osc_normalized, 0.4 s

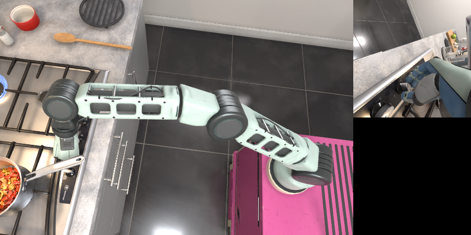R 1080 20 43, 32 -6 -95, -25 96 -15, 19, tips 14 24 105, 20 56 106, 5 54 105, -8 34 51, -18 34 46. Camera 787 161 795, -1 -36 -93, -99 -11 5

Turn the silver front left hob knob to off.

[-0.042, -0.073, 0.127, 0.000, 0.000, 0.000, 0.26, 0.000, 0.000, 0.000, 0.000, -0.008, -0.001, 0.000, 0.000, 0.000, 0.000, 0.000, 0.016, -0.001, 0.000, 0.013]
